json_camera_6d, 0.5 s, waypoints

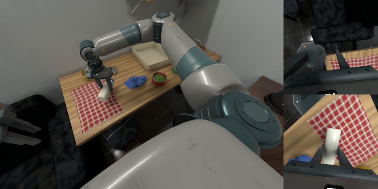R -225 -32 615, 0 59 80, -99 -13 10, 49. L -427 164 378, 0 60 80, -56 -67 49, 44. Base. Head -34 54. Camera 544, 0 -59 -81
{"right": {"position": [-0.225, -0.032, 0.615], "rotation": [-0.167, 0.793, -0.586, -0.986, -0.134, 0.100], "gripper": 0.049}, "left": {"position": [-0.427, 0.164, 0.378], "rotation": [-0.829, 0.449, -0.333, -0.559, -0.666, 0.493], "gripper": 0.044}, "base": [0.000, 0.000, 0.000], "head": [-0.591, 0.934]}

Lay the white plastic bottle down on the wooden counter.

{"right": {"position": [-0.278, -0.003, 0.596], "rotation": [-0.631, 0.624, -0.462, -0.776, -0.508, 0.374], "gripper": 0.030}, "left": {"position": [-0.427, 0.165, 0.378], "rotation": [-0.829, 0.450, -0.333, -0.559, -0.666, 0.493], "gripper": 0.044}, "base": [0.000, 0.000, 0.000], "head": [-0.591, 0.934]}
